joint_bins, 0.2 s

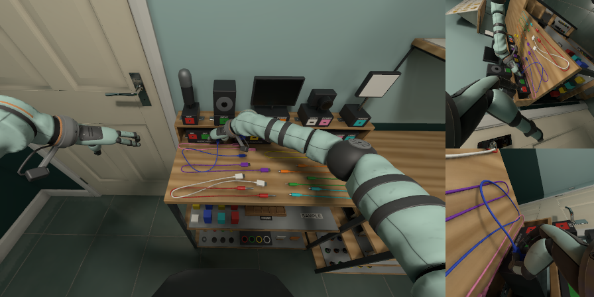R joints 77 27 -73 62 99 -38 -44, 629 23 858, 44 3 -90, 4 100 5, 3, tips 15 27 91, 15 48 92, 5 38 54. L joints 23 82 -3 128 104 -71 -10, 443 288 1025, 40 17 -90, -37 93 0, 81, tips 13 10 103, 18 -89 104, 3 -90 105. Torso joints 241. Base. Head 0 41. Camera 143 2 1364, 66 0 -75, 0 -100 0

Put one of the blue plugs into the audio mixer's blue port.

126 126 133 123 137 124 115 0 128 127 129 128 129 129 128 128 128 129 128 127 128 128 128 128 255 128 128 128 128 128 128 128 128 128 128 128 128 128 128 128
